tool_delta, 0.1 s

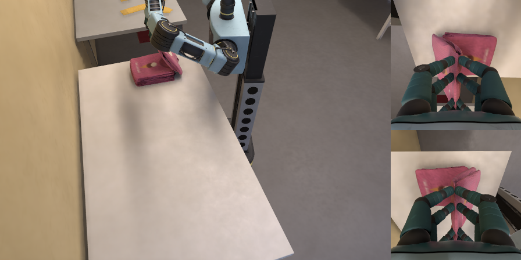R -224 824 1352, 0 100 0, 96 0 29, 0, tips 18 -10 129, 19 5 127, -19 7 129, -19 -9 129. L -188 824 1234, 0 100 0, -96 0 -29, 2, tips 19 10 128, 19 -8 128, -19 -9 129, -19 9 128. Base. Camera 1057, 0 78 62, 100 0 0

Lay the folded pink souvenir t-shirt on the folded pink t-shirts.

R500488507501500500500t500519489i500474482m500471480r500531479 L500512507500500500498t500480490i500529481m500530480r500470480 B500500500
